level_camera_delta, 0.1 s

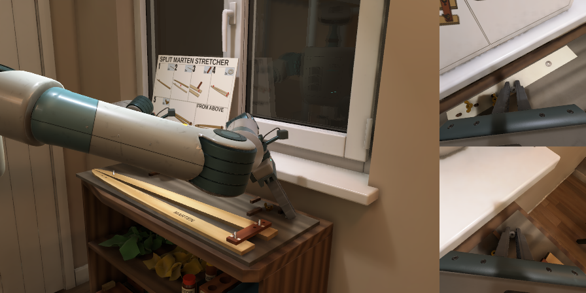R 194 424 939, 52 85 -5, -10 0 -100, 16. L -139 423 1274, 45 87 20, 41 0 -91, 16. Base. Camera 453, 0 25 97, 100 -1 0

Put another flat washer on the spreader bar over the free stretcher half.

R500496500500500500495 L500494499500500500496 B500500500
